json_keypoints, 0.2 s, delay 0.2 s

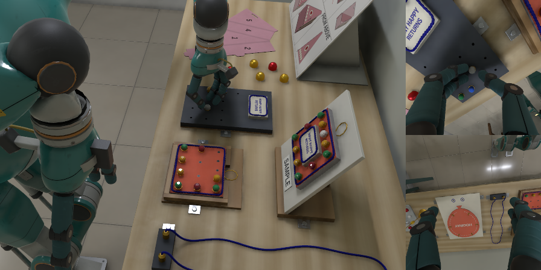R 359 -415 265, 0 0 -100, 0 100 0, 126, tips 0 -75 146, 12 74 147, -12 74 147. L 445 121 46, 1 1 -100, -67 -74 -1, 17, tips 0 17 146, 12 -17 147, -12 -16 147. Base. Camera 544 -755 744, -9 73 -68, 99 15 3
{"right": {"points": [358.6, -414.6, 384.5, 358.6, -487.6, 264.5, 358.6, -341.5, 264.6], "thumb": [0.0, -74.9, 145.6], "index": [11.5, 73.6, 146.7], "middle": [-11.5, 73.6, 146.7]}, "left": {"points": [444.2, 120.4, 166.2, 432.5, 107.4, 46.0, 457.3, 134.8, 46.3], "thumb": [0.0, 17.4, 145.5], "index": [11.5, -16.9, 146.7], "middle": [-11.5, -16.3, 147.0]}, "base": [0.0, 0.0, 0.000]}

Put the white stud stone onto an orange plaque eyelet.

{"right": {"points": [358.7, -414.6, 384.3, 358.7, -487.6, 264.3, 358.7, -341.5, 264.3]}, "left": {"points": [444.3, 120.3, 151.2, 432.5, 107.4, 31.1, 457.3, 134.9, 31.4], "thumb": [0.0, 17.7, 145.7], "index": [11.5, -16.8, 146.8], "middle": [-11.5, -16.4, 146.9]}, "base": [0.0, 0.1, 0.000]}
